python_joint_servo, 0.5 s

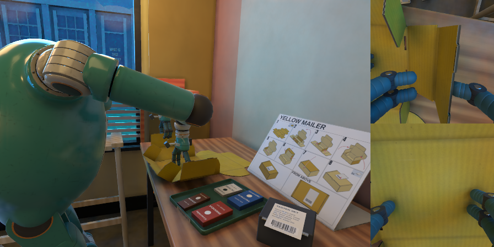R joints 76 34 -77 87 72 -78 -12, 461 -59 18, 1 1 -100, 15 99 1, 102, tips 0 -61 145, 12 60 146, -12 57 146. L joints 82 51 -75 92 86 -79 -43, 490 152 102, -1 -6 -100, 18 98 -6, 40, tips 0 30 129, 12 -27 131, -12 -27 131. Torso joints 474. Base. Camera -39 -792 401, 56 80 -20, 82 -57 3
right.servo_j([1.329, 0.597, -1.340, 1.524, 1.263, -1.359, -0.210])
right.gripper.move(0.102)
right.move_thumb(0.000, -0.061, 0.145)
right.move_index(0.012, 0.060, 0.146)
right.move_middle(-0.012, 0.057, 0.146)
left.servo_j([1.424, 0.897, -1.302, 1.608, 1.509, -1.370, -0.747])
left.gripper.move(0.040)
left.move_thumb(0.000, 0.030, 0.129)
left.move_index(0.012, -0.027, 0.131)
left.move_middle(-0.012, -0.027, 0.131)
torso.move(0.474)
base.move(0.000, 0.000, 0.000)

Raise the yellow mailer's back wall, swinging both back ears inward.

right.servo_j([1.317, 0.585, -1.355, 1.503, 1.253, -1.348, -0.229])
right.gripper.move(0.098)
right.move_thumb(0.000, -0.058, 0.146)
right.move_index(0.012, 0.058, 0.146)
right.move_middle(-0.012, 0.057, 0.147)
left.servo_j([1.467, 0.886, -1.235, 1.553, 1.537, -1.358, -0.794])
left.move_thumb(0.000, 0.029, 0.129)
left.move_index(0.012, -0.028, 0.131)
left.move_middle(-0.012, -0.028, 0.131)
torso.move(0.473)
